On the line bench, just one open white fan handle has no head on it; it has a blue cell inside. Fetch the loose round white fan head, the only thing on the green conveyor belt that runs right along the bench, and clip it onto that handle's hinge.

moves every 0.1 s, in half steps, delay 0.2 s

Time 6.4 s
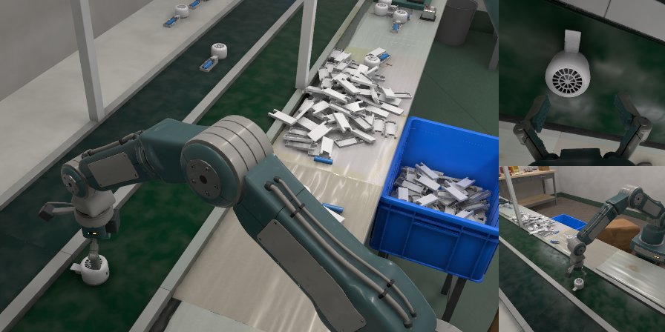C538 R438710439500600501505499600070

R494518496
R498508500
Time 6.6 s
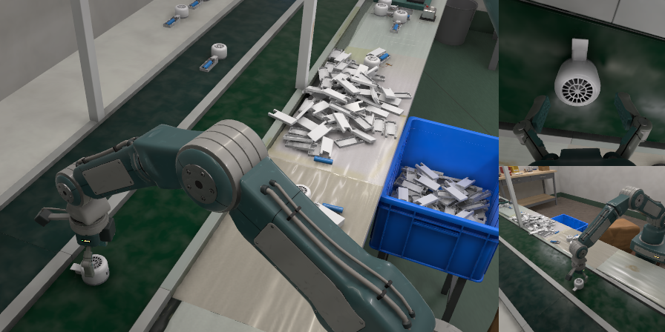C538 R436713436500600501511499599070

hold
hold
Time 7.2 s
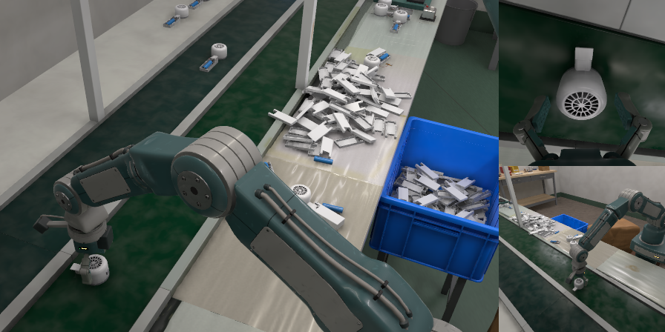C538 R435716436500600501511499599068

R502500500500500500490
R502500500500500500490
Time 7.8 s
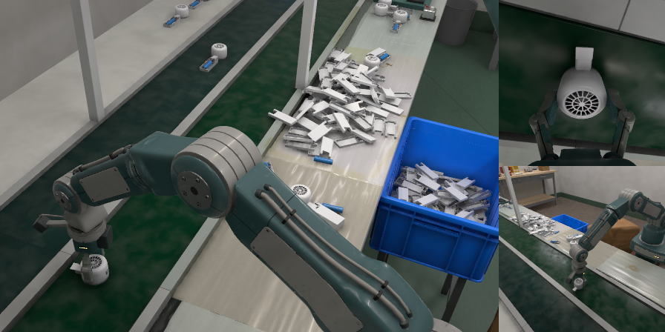C538 R435716436500600501511499599051

hold
R502500500498500500514
hold
R502498500500500500500
hold
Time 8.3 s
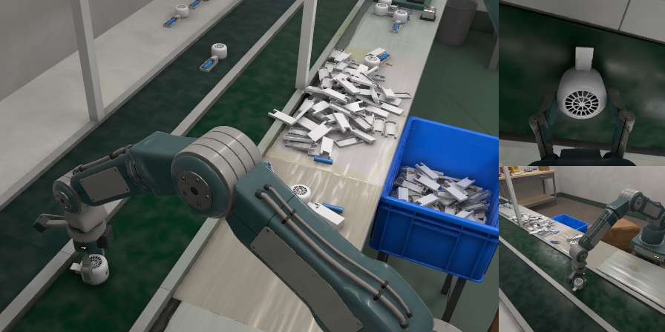C538 R435716436500600500511500599053

R502496498500488500500
R502496498500466500500
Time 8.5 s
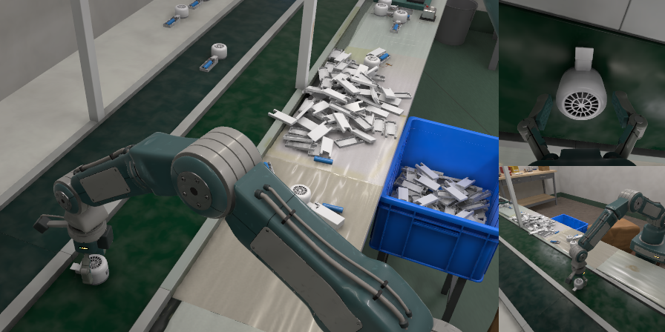C538 R435716436501600500511500599066

R502496500500450500500
R500496500500446500500
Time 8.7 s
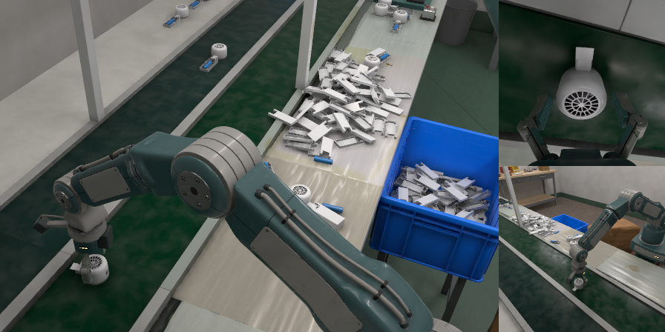C538 R435716436501600500508500600065

R502498500500458500500
R502498500500480500500
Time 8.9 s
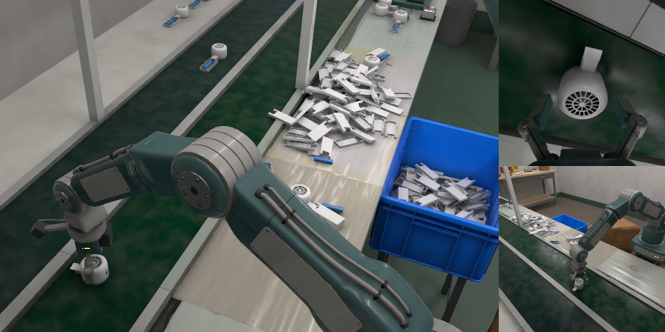C538 R435716436501600500489500599065

hold
hold
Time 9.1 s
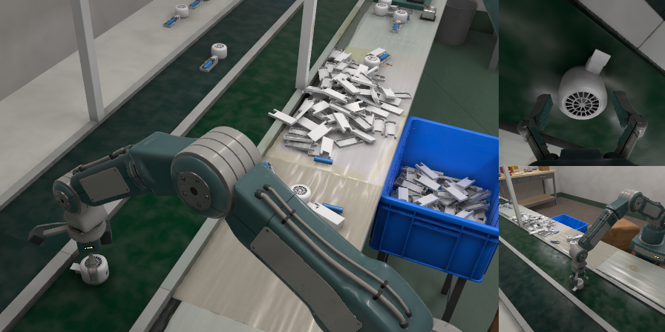C538 R435716436501600500473500596065

R502496498500500500460
R502496498500500500460
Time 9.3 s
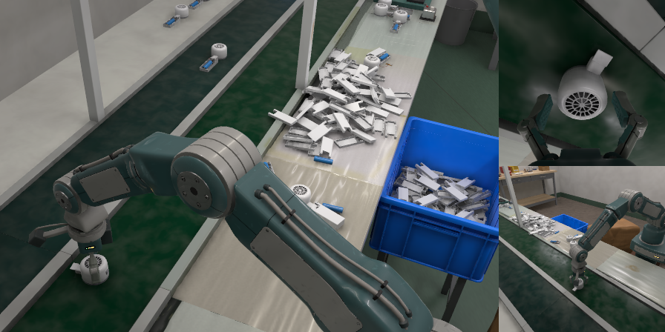C538 R435716436501600500471500596065

R502496500500500500460
R502496500500500502460
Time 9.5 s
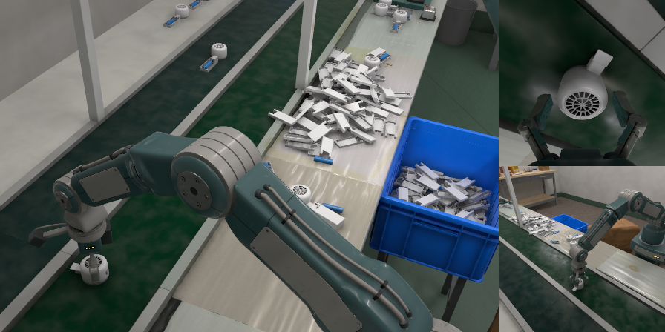C538 R435716436501600500471500596062

R502498500500500502490
R500498500500500500490
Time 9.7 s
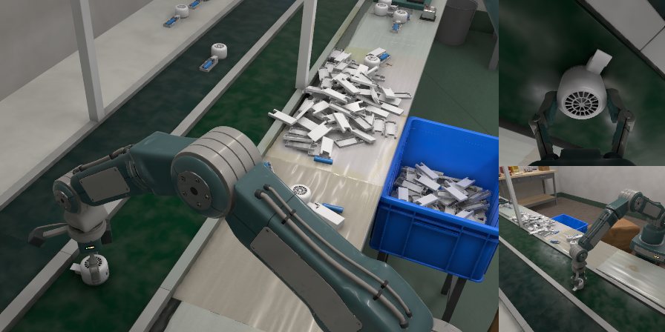C538 R435716436501600500471500596052

R500498500500500500490
hold
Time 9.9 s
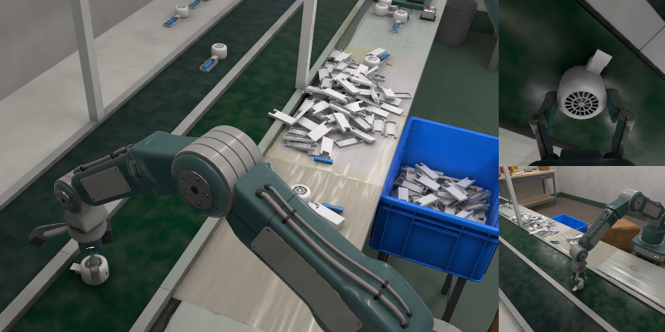C538 R435716436500600500471500596051

hold
hold
hold
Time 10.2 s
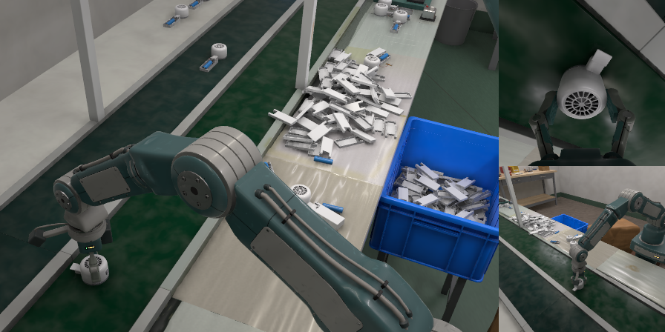C538 R435716436500600500471500596051

R502486500
R504470502
R512446508500502500500
R525432515500508500500
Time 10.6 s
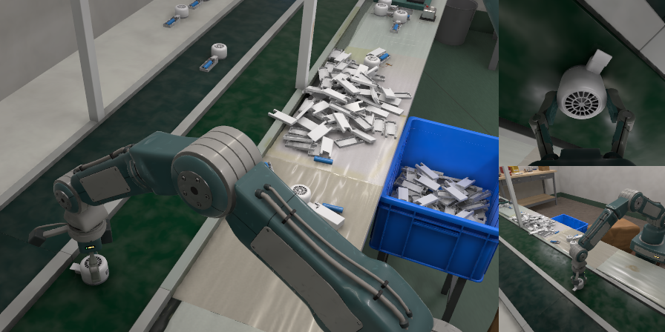C538 R435715436500600500470500596051

R547436532500518500500
R570452549500528500500
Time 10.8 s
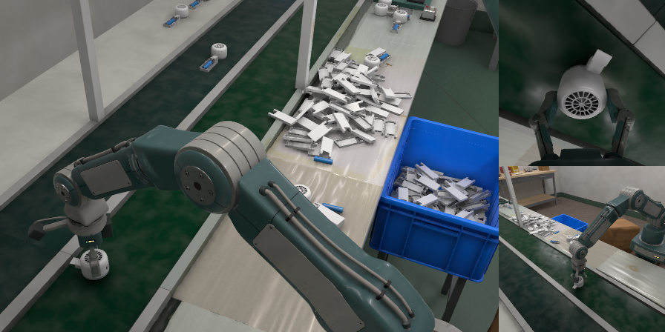C538 R436710437500600500471500596051

R582472559500532500500
R586488561500532500500
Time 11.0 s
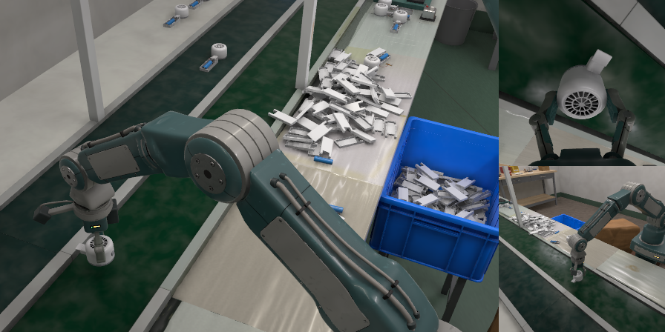C538 R440703440500600500477500597051

R587498563500532500500
R588498563500532498500
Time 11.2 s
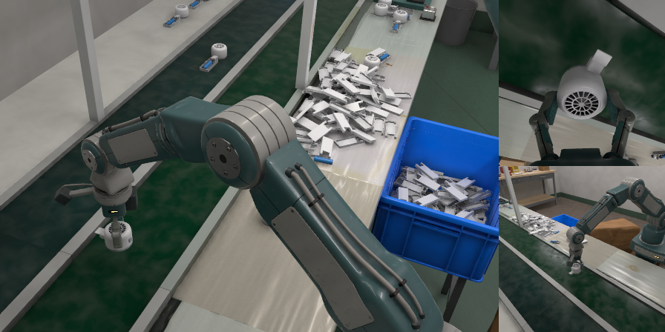C538 R449700446500600500489500599051

R588496563500534498500
R586496561500534500500
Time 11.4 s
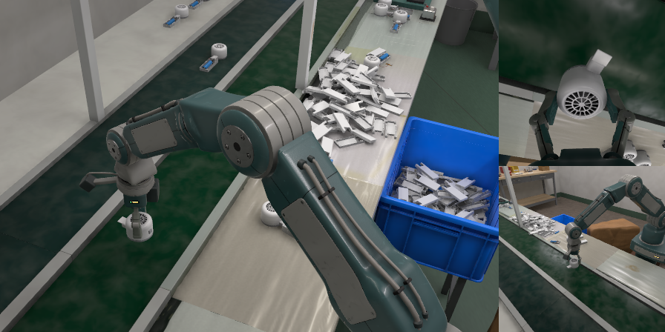C538 R458700453500600500501500600051

R586496561500532500500
R587496563502532500500
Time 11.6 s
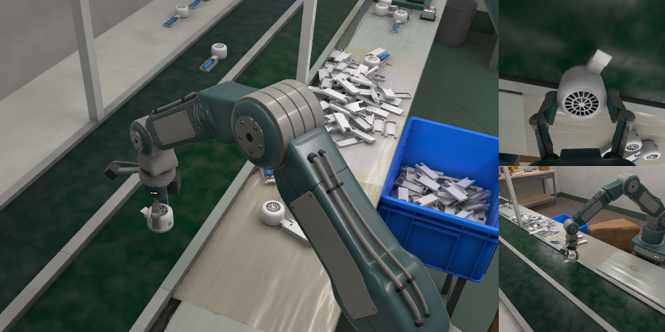C538 R468700460500600500514500599051

R587496563502532500500
R586498561500532500500
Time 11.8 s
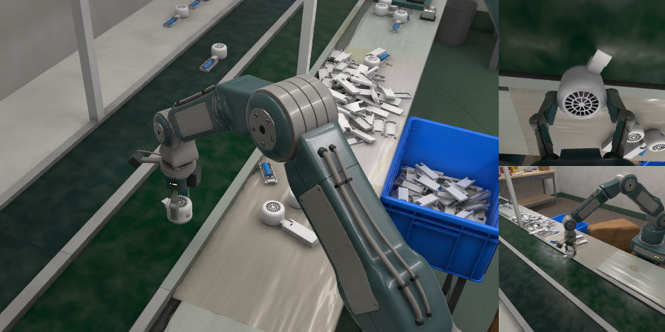C538 R477700467500600499526501597051

R586498561500532500500
R586496561500532500500
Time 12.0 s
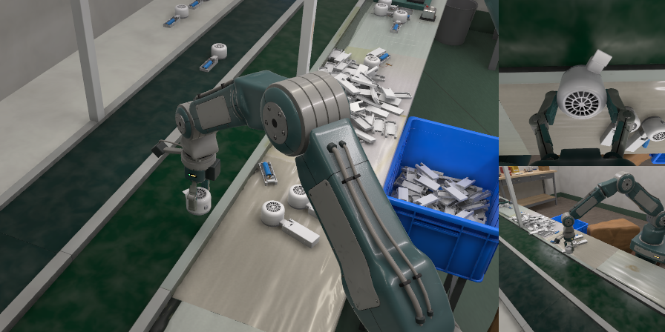C538 R486700474500600500537500593051

R586496561502534500500
R586498561502534500500
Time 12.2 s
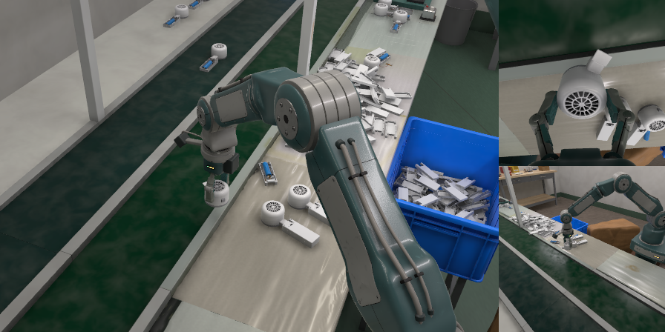C538 R496700481500600500548500588051

R586502559500532500500
R584510557500530498500
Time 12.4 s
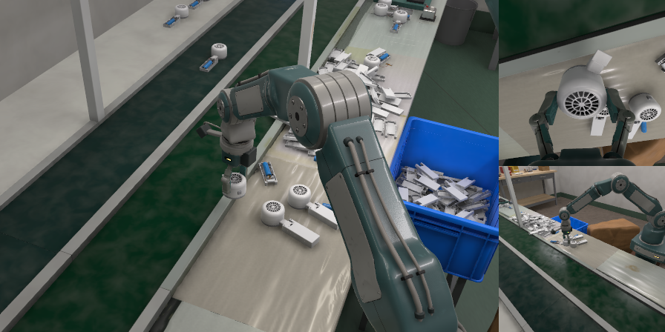C538 R505700487500600500559500581051

R568528547502520498500
R547544532502510500500
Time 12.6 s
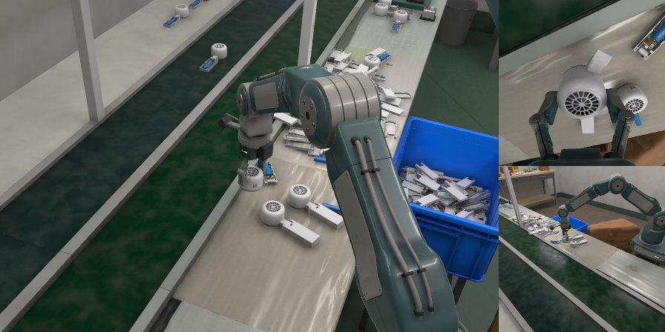C538 R514701494499600500569501573051

R525542515500504500500
R510530506
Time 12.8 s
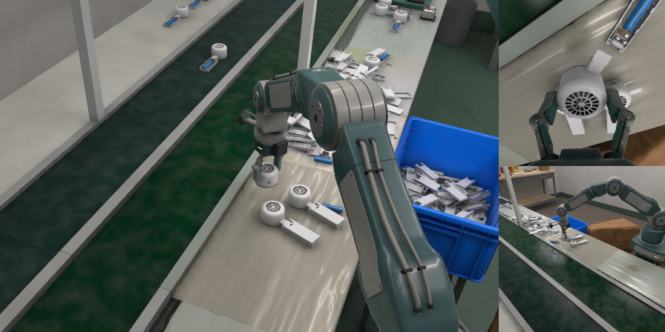C538 R522704500500600500575500567051

R502514500
hold
